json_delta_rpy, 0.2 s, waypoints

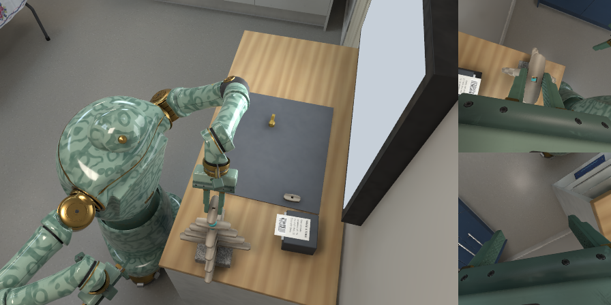R 338 -367 121, 0 0 -100, 9 100 0, 110. L 520 -63 322, 17 -46 -87, -94 -34 0, 27. Base. Camera 770 -401 1239, -28 47 -84, 87 49 -1

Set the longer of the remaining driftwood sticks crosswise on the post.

{"right": {"position": {"x": 0.1, "y": 0.5, "z": 0.3}}, "left": {"position": {"x": -2.6, "y": -6.6, "z": -9.6}, "rotation": {"roll": -0.3, "pitch": 0.0, "yaw": -0.1}, "grip": 0.00}}
